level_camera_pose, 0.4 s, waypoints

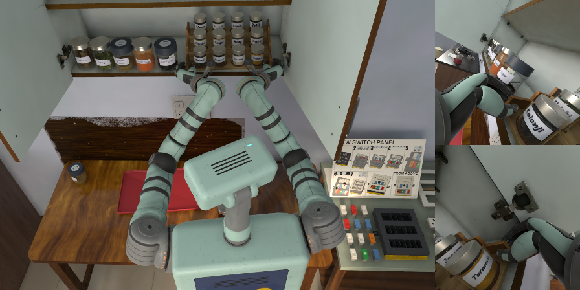R 161 765 1120, -6 17 98, 100 2 6, 14, tips 13 25 104, 18 53 105, 3 52 105. L -137 765 1117, 4 17 98, 100 -1 -4, 14, tips 13 -26 104, 18 -53 105, 3 -53 105. Base. Camera 2267, -3 73 69, 100 4 0
R540691530494517598600502506014t500500500i500500500m500500500 L466691529504517598600499496014t500500500i500500500m500500500 B500500500

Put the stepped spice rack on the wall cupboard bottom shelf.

R540691522493517598600502507017i500501500m500503501 L466691522503517598600499497016t500502500i500498500m500499500 B501500500
